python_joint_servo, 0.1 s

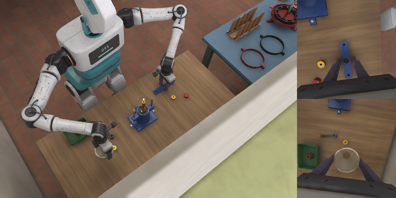R joints 98 58 -102 98 -87 84 -42, 475 -318 135, 0 0 -100, 99 -14 0, 97. L joints 95 58 -121 118 -101 65 -35, 374 264 17, -1 0 -100, -99 12 1, 49. Torso joints 338. Base. Camera 942 -532 1546, -32 37 -87, 70 71 4
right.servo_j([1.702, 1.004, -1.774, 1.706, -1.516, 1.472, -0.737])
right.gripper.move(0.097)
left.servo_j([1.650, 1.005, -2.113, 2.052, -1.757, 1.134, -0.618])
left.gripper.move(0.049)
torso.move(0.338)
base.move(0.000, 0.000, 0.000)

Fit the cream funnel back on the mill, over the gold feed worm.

right.servo_j([1.750, 0.933, -1.730, 1.742, -1.468, 1.542, -0.631])
right.gripper.move(0.087)
left.servo_j([1.644, 1.002, -2.114, 2.049, -1.763, 1.127, -0.617])
